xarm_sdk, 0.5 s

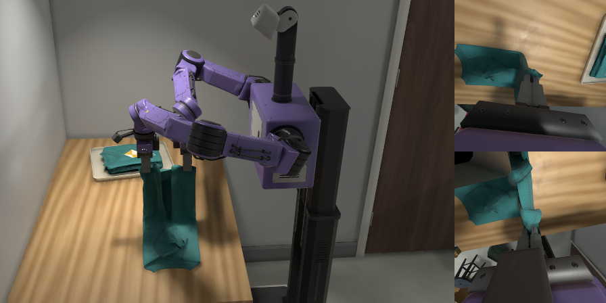R 362 30 222, 0 -7 -100, 0 -100 7, 7. L 498 33 222, 0 -14 -99, 0 -99 14, 4. Base. Camera 417 1572 1069, -11 -88 -46, -99 11 3
right.set_servo_cartesian([361.8, 30.4, 222.5, 175.9, -0.2, 0.3])
right.set_gripper_position(65)
left.set_servo_cartesian([498.0, 33.5, 222.2, 172.1, -0.1, 0.1])
left.set_gripper_position(39)
base.move(0.0, 0.0, 0.0)

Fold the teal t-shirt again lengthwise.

right.set_servo_cartesian([361.4, 30.4, 222.1, 176.0, -0.1, 0.3])
right.set_gripper_position(37)
left.set_servo_cartesian([498.2, 33.2, 221.5, 172.2, 0.0, -0.1])
left.set_gripper_position(15)
